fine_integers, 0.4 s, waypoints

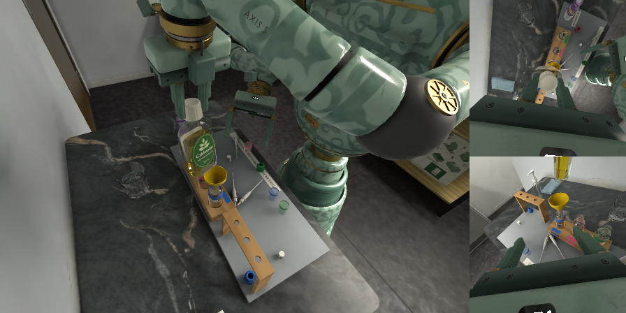R 383 -7 182, 59 61 -53, 72 -69 0, 96. L 540 42 361, 1 -11 -99, -99 -12 0, 33. Base. Camera 645 370 607, -35 -57 -74, -88 47 6
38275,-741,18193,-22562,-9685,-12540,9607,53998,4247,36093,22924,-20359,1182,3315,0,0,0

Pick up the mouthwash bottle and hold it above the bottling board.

38275,-747,18203,-22570,-9675,-12541,9607,44970,3540,34979,17346,-24407,761,2441,2,2,1
